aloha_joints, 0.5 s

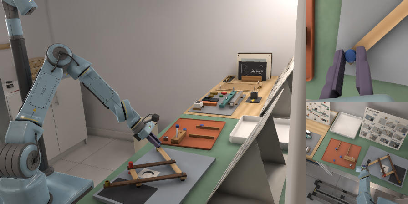R joints -103 42 -52 122 113 -3 124, 370 407 48, 66 15 -73, 21 -98 -1, 17. Torso joints 417. Base. Camera 883 -579 559, -44 85 -28, 89 44 -7
[-1.793, 0.728, -0.904, 2.136, 1.966, -0.045, 2.157, 0.23, 0.417, 0.000, 0.000, 0.000]

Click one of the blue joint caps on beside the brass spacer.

[-1.749, 0.679, -0.834, 2.129, 1.986, -0.121, 2.142, 0.13, 0.416, 0.000, 0.000, 0.000]
